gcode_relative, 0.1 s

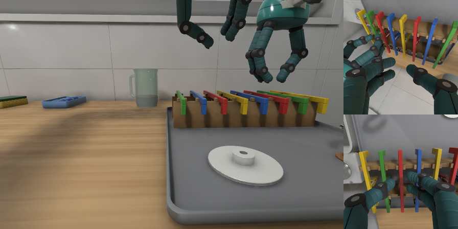R 528 -210 1002, 0 0 -100, -5 100 0, 18, tips 0 -18 146, 12 17 147, -12 17 147. L 493 -80 1070, 55 -41 -72, 11 90 -43, 18, tips 0 18 145, 12 -17 146, -12 -17 146. Base. Head 0 14. Camera 195 0 1002, 97 0 -25, 0 -100 0

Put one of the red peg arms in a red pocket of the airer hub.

T1 G91 G1 X0.0 Y0.0 Z0.0 A0.0 B0.0 C0.0 S17.8
T2 G91 G1 X0.0 Y0.0 Z0.0 A0.0 B0.0 C0.0 S17.9
